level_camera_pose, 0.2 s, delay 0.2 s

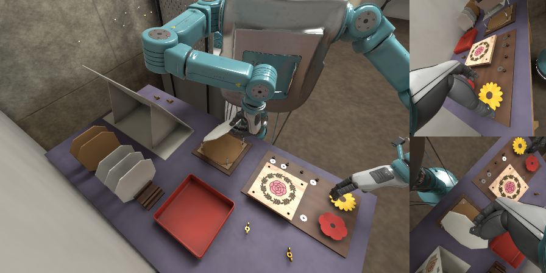R 85 499 459, -57 70 43, 56 72 -42, 0, tips 15 38 124, 21 52 125, 4 51 126. L 431 593 256, 0 100 0, 99 0 14, 89, tips 15 5 125, 21 -98 125, 4 -99 125. Base. Camera 656, -3 77 64, 100 3 0
R521625365443570543556572458000t500500500i500500500m500500500 L608648314500600500599500514089t500500500i500500500m500500500 B500500500

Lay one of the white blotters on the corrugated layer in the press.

R521630365442569542558572462000t501507498i500497499m500497499
